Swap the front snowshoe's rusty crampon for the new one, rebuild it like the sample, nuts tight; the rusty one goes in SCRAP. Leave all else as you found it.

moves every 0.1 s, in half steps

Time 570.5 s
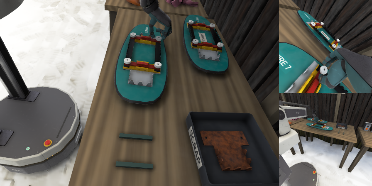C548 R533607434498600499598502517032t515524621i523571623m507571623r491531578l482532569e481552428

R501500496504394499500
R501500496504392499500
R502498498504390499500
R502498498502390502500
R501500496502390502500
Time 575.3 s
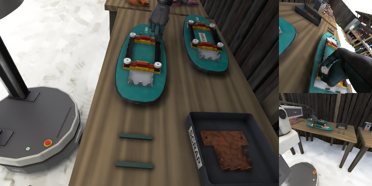C548 R533608433500600500470500405018t512529621i524561622m506565623r492529564l483531556e514554456

Rt507515495i498493498m500489495
R498498502t503507498i500497499m500495498r499500500
R496498503500498502500t500499500i501500500m500501500r500500501
R498496502i500501500r500499500
R498494502500498500500t500499500r500500499
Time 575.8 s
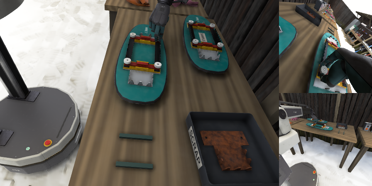C548 R533608433500600500471500404022t512528622i525563623m506567624r492528564l483531556e514554456

R498492500500484500500t500499500i499500500m500500499r500500499
R498492500500464500500t500498500i499501500m500501500
R498496500500434500500t501495500i499506500m500505500r500500503l500500502
R500500502502404502500t502496500i499509499l500500508
R498504500502390502500t502498500m500503499r499501509l500500506
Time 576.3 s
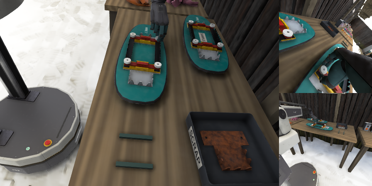C548 R533607434499600501529501404033t513524622i523570623m506572623r492529567l482530561e501553455

R498506498500390498500t502500500i500503500m500500499r499501506l500501509
R498504498500424498500r499501504
R500500498500470498500r500501503l500501505
Rr500501503l500502505
Ri500499500r500501503l500501502
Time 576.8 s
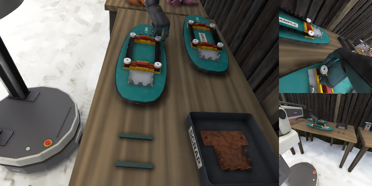C548 R533608434499600500567500426033t514524622i523572623m506571623r492531576l482532569e488554447

Rl500501503
Rt501504500i500495500m500496500
Ri500495500r500500501
Rt500504500i500494500m500496500
Rt500503500i500494499m500496500
R502500498500498500500t500503500i500494499m500496500
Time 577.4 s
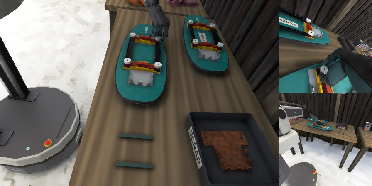C548 R533608434500600500567500426023t515528622i523565623m506567623r492531578l482532571e488554447

Rt500503500i500499500m500501500
Rt500504499i500498500m500498499r500500499l501500500
Rt501512496i499494499m500494498r500499496l501500497
Rt502518493i499490497m500490496l502499496
R500500498500502500500r500499496l502499496
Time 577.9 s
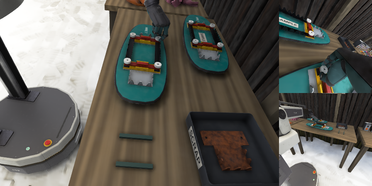C548 R533608434500600500568500426019t515530621i524563623m507566623r492530576l482532568e488554447

R500498498500520500500t502518494i498489498m499490497r500499496l502499496
R502498498502544500500r500499496l501499496
R501498496502572500500m499489496r500499496l501499496
R499500496500596500500i498491498r500499496l501499496
R500500498498606502500t506519493r500499496
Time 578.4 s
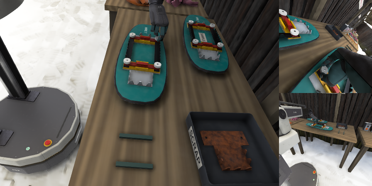C548 R533608434501600501532501405019t512530621i524561623m506566623r492529571l484530562e499554454

R500500498498604502500t508519493i499493498r500499496l500500498
R500498498500570502500t510519493m499487495r500499496
R500498498500528502500
Rt512519493r500500497l500501499
hold
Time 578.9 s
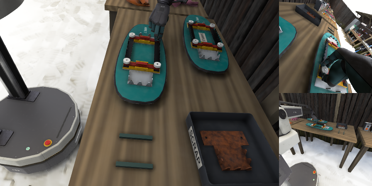C548 R533608434500600500470500404018t509531621i524560622m506567623r492528567l483530559e514554456

Rt512516495i498495499m500488496
Rt505507498i499498499m500495498r499500500
Rt499500500i500501500m500501500r500500501l500499501
Rt500499500
Ri500501500
Rt501499500i500501500m500501500
Rt501498500i500503501m500502500
Rt502494500i499508501m500506500r500500502l500500502
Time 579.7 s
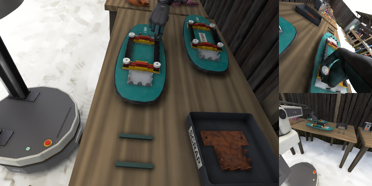C548 R533608434500600500470500405024t509527621i525563623m506570623r492528567l483530559e514554456

Rt504493500i500513499r499502505
Rt505496501i499509500m500503500r499501505l500501507
Ri500504499m500499499r499502507l500501507
Rm500498499r500502506l500502506
Rt501501500i500499500m500498500r500501503l500501504
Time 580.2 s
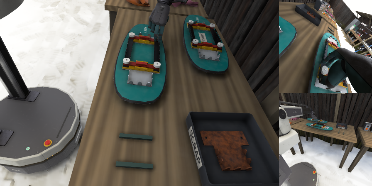C548 R533608434500600500470500405036t514522622i524573623m506573623r491531577l482531567e514554456

Rt501501500r500501502
R500498498l500501502
R500486498l500501502
R499472496l500501502
R498470480500478500500l500501502
R496474458500450500500
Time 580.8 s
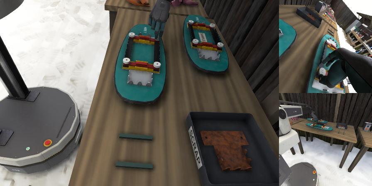C548 R533603432500600500477500403034t515523622i524572623m506572623r491531578l482532570e512550455

R495484442500432500500
R493494436500422500500
R493500434500418500500
R492500430500416498500
R495502432502416498500
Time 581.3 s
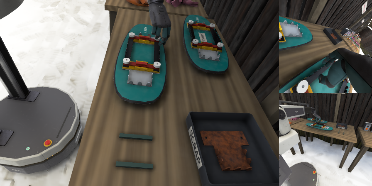C548 R531601418499600500540501408034t515523622i524572623m506572623r491531578l482532570e491548436

R493502432502416498500
R493500432500416498500
R493500432500416498500
R495500432502416500500
R495500432502416500500
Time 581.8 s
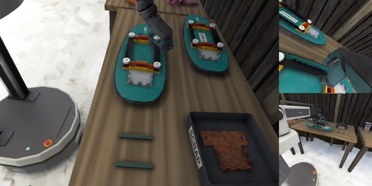C548 R529601400499600500594501465034t515523622i524572623m506572623r491531578l482532570e478548405

R495500434502420498500
R496500440502428498500
R499506455502446498500
R499512476502468500500
R500510490502486500500
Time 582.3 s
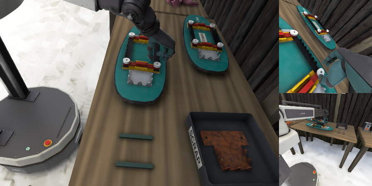C548 R528603385500600500596500529034t515523622i524572623m506572623r491531578l482532570e479549381

hold
hold
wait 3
R500502500
hold
hold
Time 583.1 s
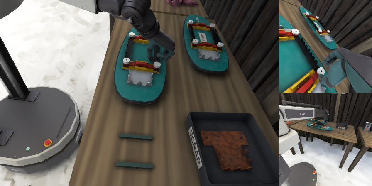C548 R528603384500600501595500531034t515523622i524572623m506572623r491531578l482532570e479550380

R500508498498500502500
R500518498
R500522498
R502520498
R502510500
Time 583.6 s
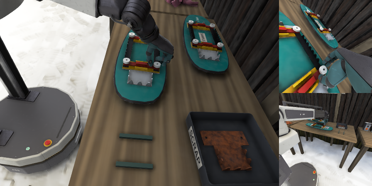C548 R528608384499600500595501531034t515523622i524572623m506572623r491531578l482532570e480553380

R500502500
hold
hold
Rt500502500i500499500m500497500
Rt500505500i500495500m500494500
Rt500505500m500494500
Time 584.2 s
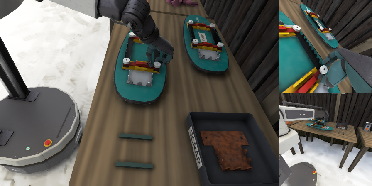C548 R528608384499600500595501531030t515525622i524571623m506569623r491531578l482532570e480553380

Rt500505500i500495500m500494500
Rt500505500i500495500m500494500
Rt500500499i500495500m500499500
Rt500500499i500495499
Rt501506498i499498499m500495498
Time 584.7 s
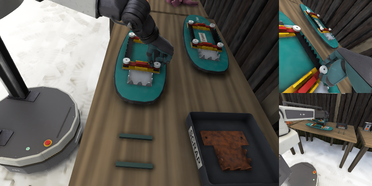C548 R528608384499600500595501531023t515527622i524564623m506566624r491531578l482532570e480553380

Rt502514496i499495499m500491497r500499496l501499498
Rt502517496i499494499m500490497l501499496
R502500500500504500500i499493499r500499496l502499496
R502500500500526500500r500499496l502499496
R502502500500550500500r500499496l501500496
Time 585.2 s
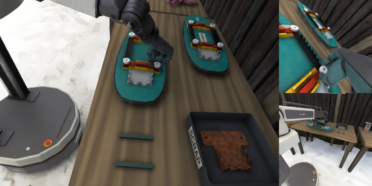C548 R528608384499600500597501523020t514529622i524563623m507564624r492530574l483531565e479553382

R500502500500576500500t502516495r500499496l501499496
R502502498498594500500i499495499m499490496r500499496l501499496
R502502498498602500500t505516495m499487495r500499496l501500496
R502500498498600498500t507518493i498494498m498484493r500499496
R501500496498568498500t510519493i498493498r500499496
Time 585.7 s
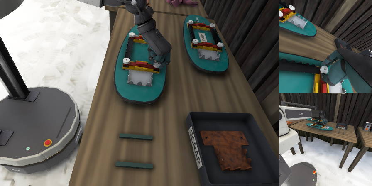C548 R528608385499600501587501451019t509531622i525562623m507566624r492529569l484530559e479553401

R502500498498528498500t511519493i498491497m499485494r500500496l500500499
Rt512520493m500488495r500500496l500500499
hold
Rt512517494i498493498m499489496
Rt505507498i499497499m499495498r500500499
Rt500499500i500500501m499500500r500500501
Rm500501500
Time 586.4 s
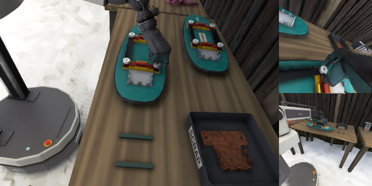C548 R528608384500600499575500434019t508530621i524563622m506565623r492528566l484531557e481554404

Rt501499500i500501500
Rm500501500
Rt501498500i500503499m500502499
Rt503494500i500506499m500507499r500501502l500500502
Rt505490500i500510499m500509499r500502505l499500508
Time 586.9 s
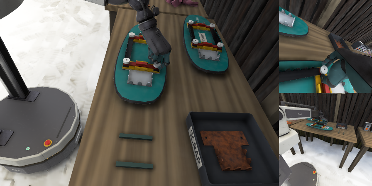C548 R528608385500600500574500433030t510525622i525568623m506571623r492529568l484530558e481554404

Rt505491500i499511500m500509500r499501506l499500507
Rr499502505l500500507
Rt502498500r500501503l500502507
Rr500501503
Rr500501503
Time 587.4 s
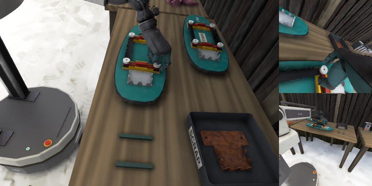C548 R528608384500600500574500433045t514517622i524578623m506578623r492531576l482532568e481554404

R500498500
R500486500l500501502
R500470500
R484454520500508502500
R460442545500520502500l500500501
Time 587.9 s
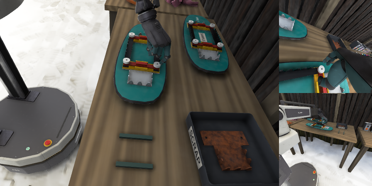C548 R525600388499600500571500430045t514517622i524578623m506578623r491532578l482533570e480548406

R442436567500528500500
R432438577500532500500
R432442577500534500500
R439448571502532500500
R454462556502524502500
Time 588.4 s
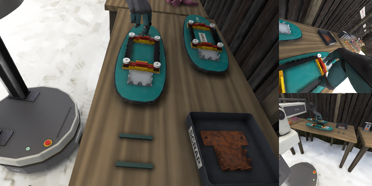C548 R508584407501600500548500412045t514517622i524578623m506578623r491532578l482532570e467535427

R470474534500516502500
R485486517
R497496505500502502500
hold
R502502498
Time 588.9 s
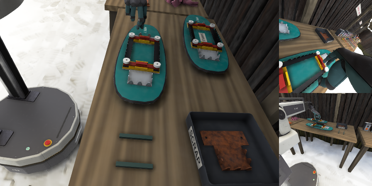C548 R505581411500600500544500410045t514517622i524578623m506578623r491532578l482532570e465532432

hold
hold
hold
hold
hold
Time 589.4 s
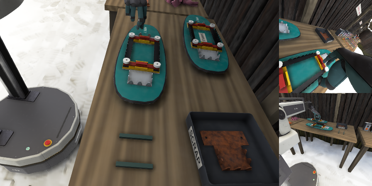C548 R505582411500600500544500410045t514517622i524578623m506578623r491532578l482532570e465532432

hold
hold
hold
hold
hold
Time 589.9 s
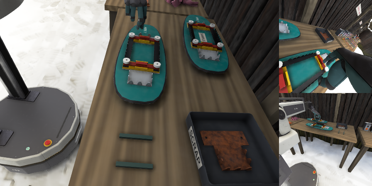C548 R505582411500600500544500410045t514517622i524578623m506578623r491532578l482532570e465532432

done
